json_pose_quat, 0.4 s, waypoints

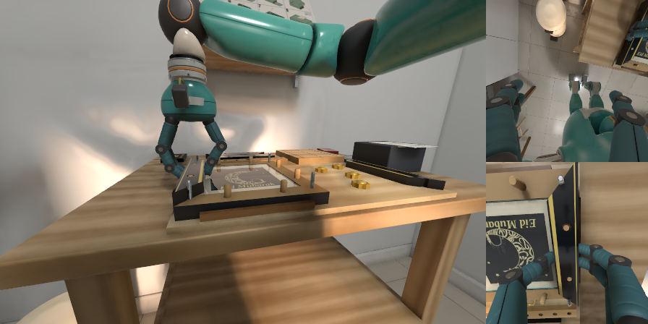R 482 -58 847, 0 0 -100, 17 99 1, 29, tips 0 -24 144, 12 22 146, -12 22 145. L 357 192 1070, 0 0 -100, 0 -100 0, 126, tips 0 75 145, 12 -74 147, -12 -74 147. Base. Camera 176 -35 926, 91 -36 -22, -37 -93 0
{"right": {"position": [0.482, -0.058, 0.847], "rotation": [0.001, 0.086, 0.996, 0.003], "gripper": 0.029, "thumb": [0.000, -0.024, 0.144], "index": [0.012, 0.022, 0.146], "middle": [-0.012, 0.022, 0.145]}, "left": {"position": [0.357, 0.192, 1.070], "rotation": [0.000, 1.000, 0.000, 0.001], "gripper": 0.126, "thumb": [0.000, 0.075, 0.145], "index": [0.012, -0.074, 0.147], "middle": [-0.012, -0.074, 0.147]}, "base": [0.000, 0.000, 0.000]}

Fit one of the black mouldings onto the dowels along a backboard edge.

{"right": {"position": [0.483, -0.058, 0.837], "rotation": [-0.003, 0.085, 0.996, -0.001], "gripper": 0.015, "thumb": [0.000, -0.015, 0.141], "index": [0.012, 0.013, 0.143], "middle": [-0.012, 0.014, 0.143]}, "left": {"position": [0.359, 0.192, 1.070], "rotation": [0.000, 1.000, 0.000, 0.000]}}
